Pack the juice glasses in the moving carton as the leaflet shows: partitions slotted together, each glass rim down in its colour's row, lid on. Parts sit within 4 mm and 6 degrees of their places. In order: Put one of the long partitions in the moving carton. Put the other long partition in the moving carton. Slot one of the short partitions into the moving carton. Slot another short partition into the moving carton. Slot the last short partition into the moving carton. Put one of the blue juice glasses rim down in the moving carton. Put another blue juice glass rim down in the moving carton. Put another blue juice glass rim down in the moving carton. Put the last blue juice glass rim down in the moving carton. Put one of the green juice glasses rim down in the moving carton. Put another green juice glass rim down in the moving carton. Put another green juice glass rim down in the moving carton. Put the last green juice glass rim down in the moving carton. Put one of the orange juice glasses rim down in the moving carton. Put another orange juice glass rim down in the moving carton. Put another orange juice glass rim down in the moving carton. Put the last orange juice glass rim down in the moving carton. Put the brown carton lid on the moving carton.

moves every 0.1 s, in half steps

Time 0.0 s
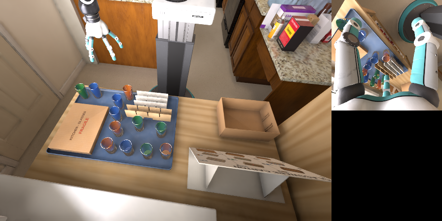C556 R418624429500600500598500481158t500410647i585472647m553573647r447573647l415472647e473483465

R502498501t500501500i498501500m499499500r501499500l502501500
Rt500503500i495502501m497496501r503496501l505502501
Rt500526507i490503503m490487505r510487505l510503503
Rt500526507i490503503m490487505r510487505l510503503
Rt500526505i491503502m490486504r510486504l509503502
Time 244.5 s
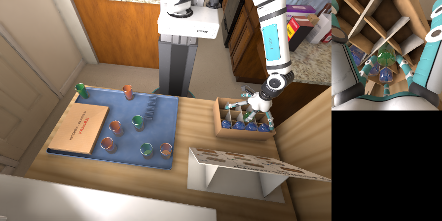C556 R610669358500600500597500475158t500382627i611464629m520527653r431595629l466489654e566535418

Rm502504499l496498499
Rm503503499l496499499
Rm503503499l496499499
Rm503503499l496499499
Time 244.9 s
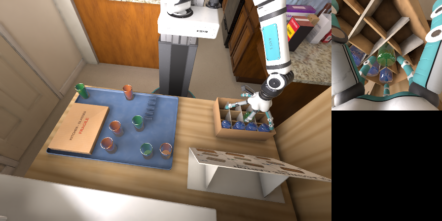C556 R610669358500600500597500475158t500382627i611464629m523530652r431595629l463488652e566535418

Rm503504499l496499499
Rm502504499l496499499
Rm502504499l496499499
Rm502504499l496499499
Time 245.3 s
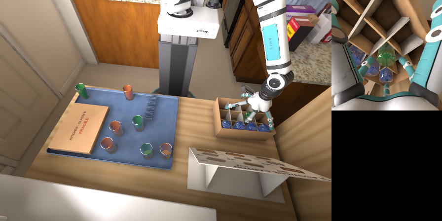C556 R610669358500600500597500475158t500382627i611464629m525535651r431595629l459487651e566535418

R499494502m502503498l496499498
R496474502l498499498
R487456501500504500500m500500498l500500498
R455458499500522500500m499498498l502500498
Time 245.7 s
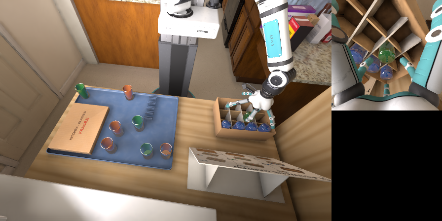C556 R609664358500600500596500473158t500382627i611464629m527537649r431595629l456486649e564531419

R420474497500542500500m498498498l503501498
R395486494500556500500
R384492494500562500500
R379494493502562501500
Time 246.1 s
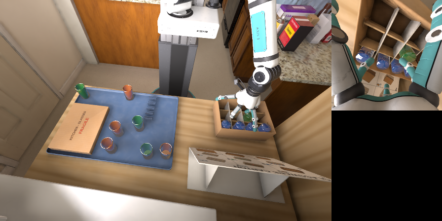C556 R591661357500600500583500444158t500382627i611464629m525535647r431595629l459487647e554523418

R377494492502562501500
R377494492499564502500
R378496495499564502500
R379494493500562500500
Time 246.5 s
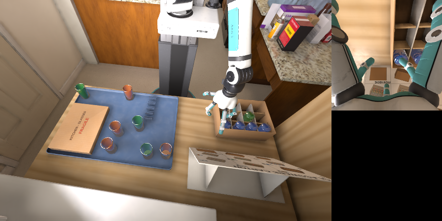C556 R562660355500600500542500409158t500382627i611464629m525535647r431595629l459487647e541518416

R379494493502562501500
R379494493501562503500
R378496495499562502500
R379496493499562502500
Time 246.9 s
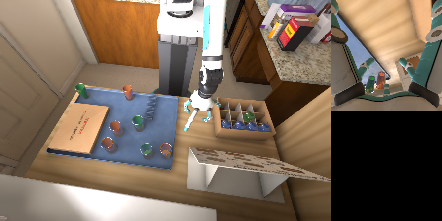C556 R536659353500600500496500400158t500382627i611464629m525535647r431595629l459487647e527516415

R379494493500562500500
R379494493500562500500
R377494492499562502500
R379496493501562503500
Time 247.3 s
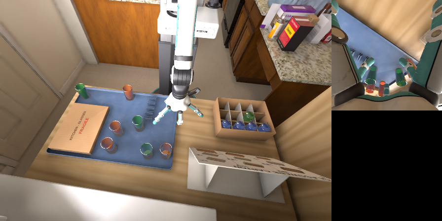C556 R509658351501600500451500413158t500382627i611464629m525535647r431595629l459487647e513516414

R379496493501564503500
R378496495500564500500
R381494494500562500500
R391494494499556502500
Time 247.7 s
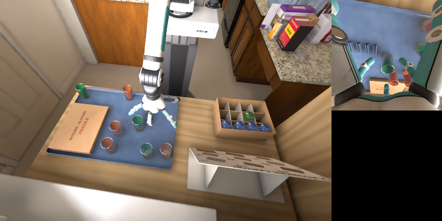C556 R483658349501600500416501446158t500382627i611464629m525535647r431595629l459487647e500519414

R405496494499548502500
R429496498499536502500
R452496499501524503500
R476498500501512503500
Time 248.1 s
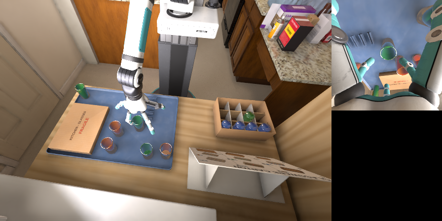C556 R467657348500600500404500472158t500382627i611464629m525535647r431595629l459487647e492522414

R493498500500504500500
hold
R501498503
hold
hold
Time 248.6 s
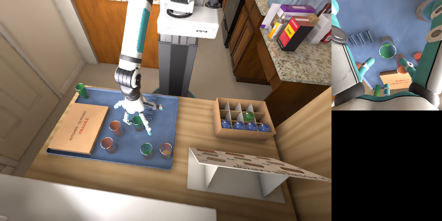C556 R466657348500600500404500474158t500382627i611464629m525535647r431595629l459487647e492522414

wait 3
R502500501
hold
R502498501
hold
hold
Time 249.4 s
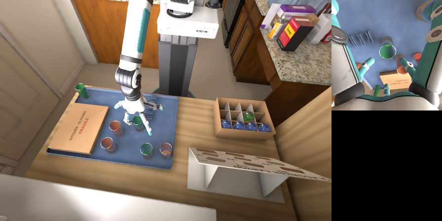C556 R466657347500600500404500474158t500382627i611464629m525535647r431595629l459487647e492522414

R500522500
R501542498
R501548498
R500538500
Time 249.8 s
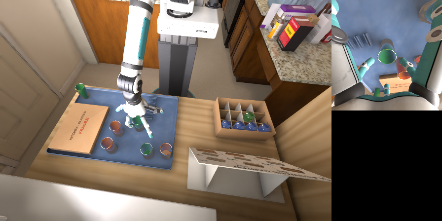C556 R467665347500600501404500474158t500382627i611464629m525535647r431595629l459487647e491527411

R501522503
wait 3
R499498502
hold
hold
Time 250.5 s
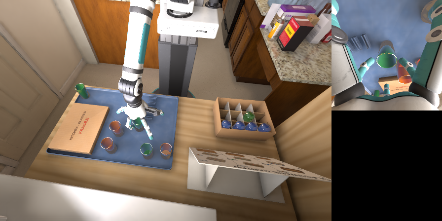C556 R467668347500600500404500474158t500382627i611464629m525535647r431595629l459487647e491529410

Rm497496501l506502500
Rm498496501l504501501
Rm498496501l504501501
Rm498496501l504501501
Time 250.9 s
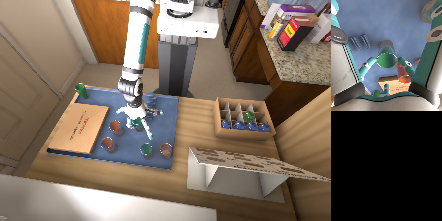C556 R467668347500600500404500474158t500382627i611464629m523531648r431595629l463488648e491529410

Rm497497501l504501501
Rm497497501l504501501
Rm497497501l504501501
Rm498496501l504502501
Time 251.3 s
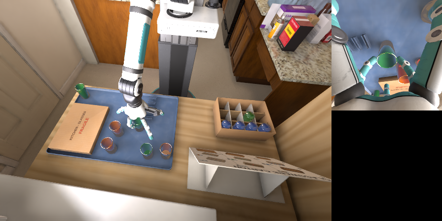C556 R467668347500600500404500474158t500382627i611464629m520528650r431595629l467489649e491529410

Rm498496501l504502501
hold
Rm497497501l504502501
Rl504503501
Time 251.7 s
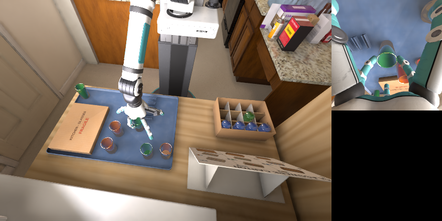C556 R467667347500600500404500474158t500382627i611464629m521527651r431595629l468489651e491529410

R501496503m496497501
R501472503
R502448504498502499500
R515438517499516497500
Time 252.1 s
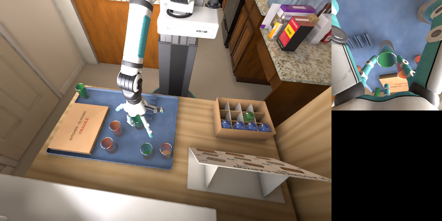C556 R467660347501600500403500476158t500382627i611464629m521528653r431595629l468490653e492525412

R531448536503534492500
R552476555506558485500
R570504571509578480500
R577518579513584477500
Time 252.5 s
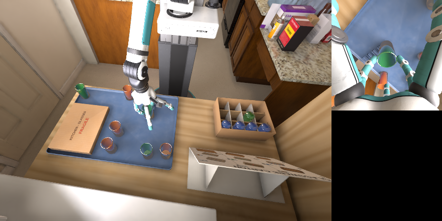C556 R480657360513599502403512523158t500382627i611464629m520528653r431595629l468490653e494516418

R577518579515582478500
R567516569515574481500
R556514560516560484500
R541510542511544488500
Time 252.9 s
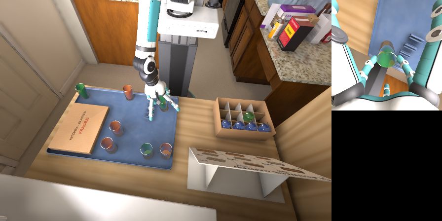C556 R494661374526597502429517569158t500382627i611464629m520528653r431595629l468490653e496513421

R528506531508530491500
R513502516503516495500
hold
R499498502
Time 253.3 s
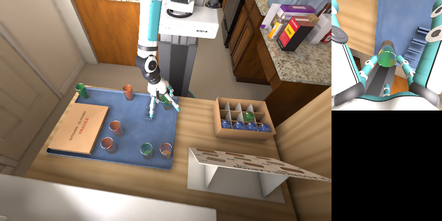C556 R497662376529596501438518576158t500382627i611464629m521528653r431595629l468490653e496512421

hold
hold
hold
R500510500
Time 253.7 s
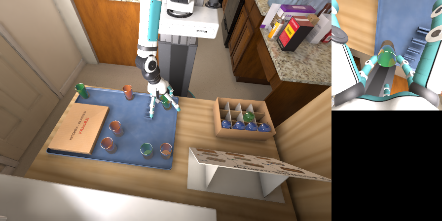C556 R497662376529596501437518576158t500382627i611464629m521528653r431595629l468490653e496512421

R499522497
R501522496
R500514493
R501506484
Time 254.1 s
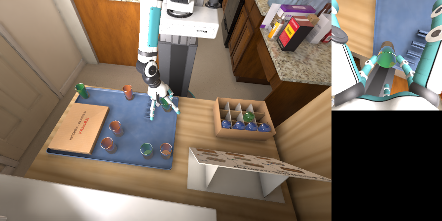C556 R497666375529596502437518576158t500382627i611464629m520527653r431595629l468490653e495516418

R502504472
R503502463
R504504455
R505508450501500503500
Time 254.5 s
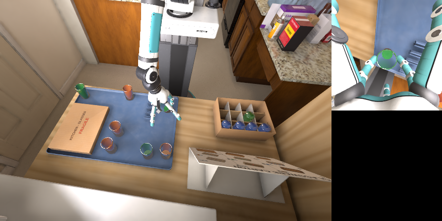C556 R498668366529596502437517576158t500382627i611464629m520527653r431595629l468490653e496519415

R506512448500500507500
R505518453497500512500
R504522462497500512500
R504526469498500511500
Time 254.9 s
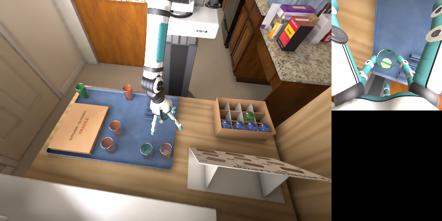C556 R499672356521598501436513576158t500382627i611464629m520528653r431595629l468489653e499525410

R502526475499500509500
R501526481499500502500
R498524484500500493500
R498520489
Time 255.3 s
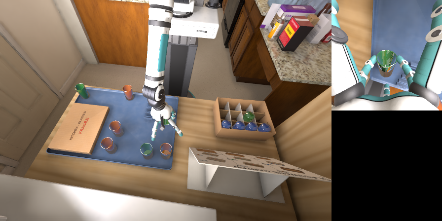C556 R499678351522598502436513576158t500382627i611464629m520528653r431595629l468489653e500531406

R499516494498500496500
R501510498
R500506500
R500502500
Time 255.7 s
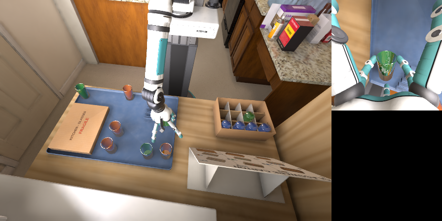C556 R500681350523597501436514576158t500382627i611464629m520528653r431595629l468489653e499534405

hold
R499498502
hold
Rm503504499l496499499
hold
Rl496499499
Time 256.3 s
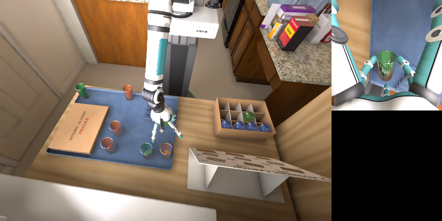C556 R500681350523597501436514576158t500382627i611464629m521530653r431595629l466489652e499534404

Rm503503499l496499499
Rm503503499l496499499
Rm503503499l496499499
Rm502504499l496499499
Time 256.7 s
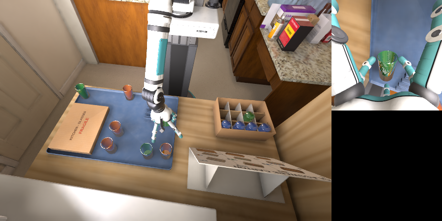C556 R500681350523597501436514576158t500382627i611464629m525533651r431595629l461488651e499534404

Rm502504499l496498499
Rm502504499
Rm501502499l498499499
Rm500500499l500500499
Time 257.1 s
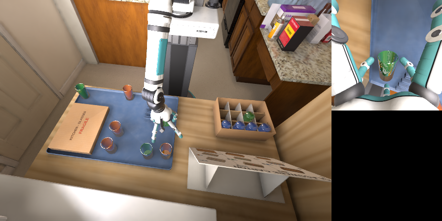C556 R500681350523597501436514576158t500382627i611464629m527537650r431595629l458486650e499534404

Rm500499499l501500499
Rm499499499l501501499
Rm499498499l501501499
R498498506m499498499l501501499
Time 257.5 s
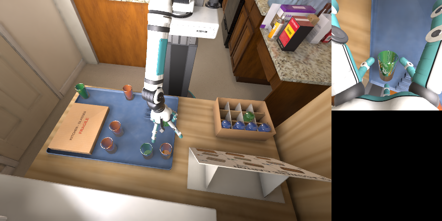C556 R500681350523597501436514576158t500382627i611464629m526536649r431595629l459487648e499534404

R498500525502502501500m499498499l502500499
R496502548502506501500m499498499l502500499
R495504564500506500500m499499499l501500499
R495504569500506500500m499499499
